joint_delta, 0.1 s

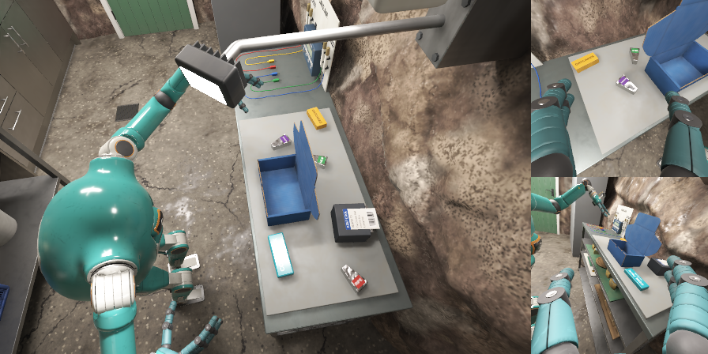R joints 5 43 83 128 -42 85 -140, 273 -369 215, 60 80 -10, 77 -53 36, 126, tips 0 -75 146, 12 74 147, -12 74 147. L joints 71 73 7 94 -92 85 -98, 616 335 226, 64 -48 -60, -59 -81 0, 126, tips 0 75 145, 12 -74 147, -12 -74 147. Torso joints 366. Base. Camera 459 -487 1005, 12 50 -86, 96 -28 -3

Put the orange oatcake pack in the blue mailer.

L501502494493492497493500
